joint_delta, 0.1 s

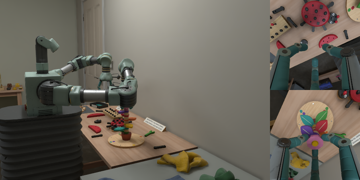R joints 87 29 -62 104 -156 159 174, 471 -140 218, 0 -1 -100, 98 20 0, 38, tips 0 -27 147, 24 13 146, -24 14 147. L joints 113 40 -95 107 -109 116 -60, 454 184 246, -1 0 -100, 2 -100 0, 43, tips 0 29 146, 25 -15 146, -25 -14 146. Torso joints 313. Base. Camera -66 -1413 549, 42 89 -17, 91 -42 1

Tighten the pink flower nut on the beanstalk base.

R499499501500495505499506t500496500i504503500m496502500 Lt500499500i500500500m500500500 B500500500
